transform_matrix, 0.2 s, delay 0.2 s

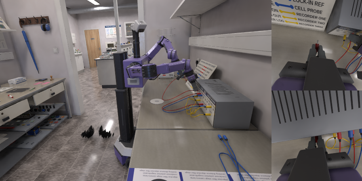R 548 -228 113, 40 4 -92, 9 -100 0, 12. L 456 -67 176, 43 4 -90, 9 -100 -1, 11. Base. Camera 375 -1400 486, -24 92 -31, 97 23 -6
right matrix: 0.913 0.095 0.398 0.548 0.086 -0.995 0.041 -0.228 0.400 -0.004 -0.917 0.113; gripper: 0.012
left matrix: 0.901 0.087 0.425 0.456 0.076 -0.996 0.043 -0.067 0.427 -0.006 -0.904 0.176; gripper: 0.011
base: 0.000 0.000 0.000

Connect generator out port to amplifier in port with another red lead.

right matrix: 0.902 0.093 0.422 0.550 0.084 -0.996 0.041 -0.228 0.424 -0.002 -0.906 0.113; gripper: 0.000
left matrix: 0.903 0.087 0.421 0.460 0.077 -0.996 0.042 -0.065 0.423 -0.006 -0.906 0.173; gripper: 0.000
